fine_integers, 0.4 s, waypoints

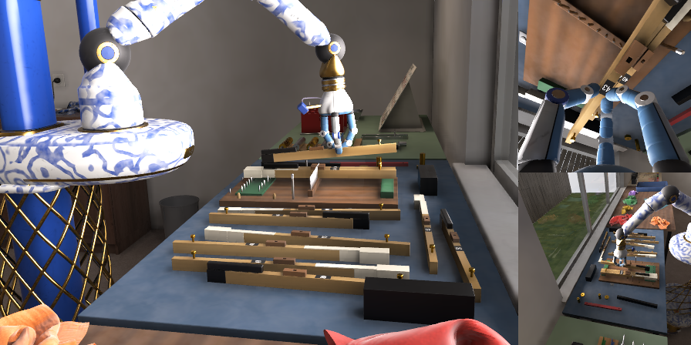R 560 237 877, 8 -3 -100, 0 100 -3, 6, tips 0 -16 145, 5 7 142, -5 7 142. Base. Camera 675 -1113 1137, -23 95 -23, 97 23 -5
56003,23684,87674,-4,30641,-479,602,0,-1556,14500,516,699,14233,-538,693,14247,0,0,0

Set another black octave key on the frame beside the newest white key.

55929,23480,87228,8,30692,-405,1487,0,847,13087,-1659,-983,12299,1650,-988,12312,-1,10,0
